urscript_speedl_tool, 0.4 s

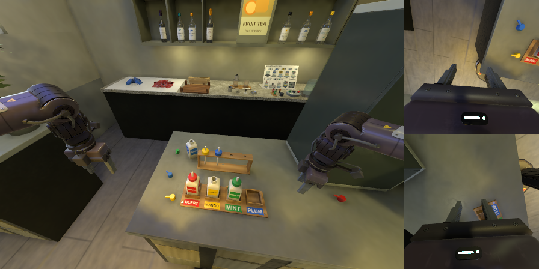R 394 490 291, 0 100 0, -48 -1 -88, 47. L -379 425 315, 0 100 0, 100 0 1, 72. Base. Camera 647, 0 63 78, 100 0 0

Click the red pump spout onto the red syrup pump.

speedl(in_tool([0.213, -0.082, 0.071, 0.00, 0.00, -0.32]), a=5) # right
rq_move(146) # right
speedl(in_tool([-0.001, 0.001, -0.001, 0.00, 0.00, 0.00]), a=5) # left
rq_move(89) # left
set_base([0.000, 0.000, 0.000])
